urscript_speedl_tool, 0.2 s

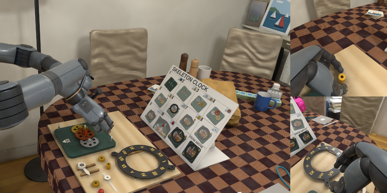R -84 572 902, 30 85 44, 72 11 -69, 30, tips 17 24 124, 26 70 125, 6 71 125, -13 40 67. L -114 708 1151, 57 82 0, 22 -16 -96, 13, tips 17 -26 123, 25 -67 125, 6 -44 75, -13 -40 67. Base. Camera 736, 5 44 90, 99 -11 0

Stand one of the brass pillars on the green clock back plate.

speedl(in_tool([0.000, 0.000, 0.000, 0.00, 0.00, 0.00]), a=5) # right
rq_move(174) # right
set_thumb([0.000, 0.000, 0.000]) # right
set_index([0.000, 0.000, 0.000]) # right
set_middle([0.000, 0.000, 0.000]) # right
set_ring([0.000, 0.000, 0.000]) # right
speedl(in_tool([0.000, -0.003, 0.001, 0.00, 0.00, 0.00]), a=5) # left
rq_move(227) # left
set_thumb([0.000, -0.016, 0.000]) # left
set_index([0.001, 0.016, 0.000]) # left
set_middle([0.000, 0.000, 0.000]) # left
set_ring([0.000, 0.000, 0.000]) # left
set_base([0.000, 0.000, 0.00])
